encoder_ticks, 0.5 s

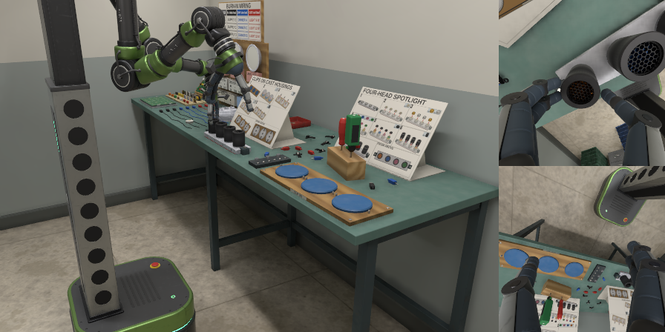R joints 55 -10 135 0 -90 -170, 279 -478 1128, 4 13 -99, -46 88 10, 126, tips 0 -75 146, 12 74 147, -12 74 147. L joints 10 21 55 26 -104 44, 529 255 886, 2 2 -100, -58 -81 -3, 58, tips 0 37 145, 12 -39 147, -12 -37 146. Torso joints 826. Base. Camera -251 -1620 1380, 43 83 -34, 88 -47 -2
2678,1933,3586,2051,1019,111,126,0,-75,146,12,74,147,-12,74,147,2163,2284,2679,2349,865,2551,58,0,37,145,12,-39,147,-12,-37,146,826,0,0,2048

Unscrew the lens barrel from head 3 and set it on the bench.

2678,1933,3586,2051,1019,111,126,0,-75,146,12,74,147,-12,74,147,2161,2270,2732,2353,839,2575,68,0,43,146,12,-43,147,-12,-42,146,826,0,0,2048
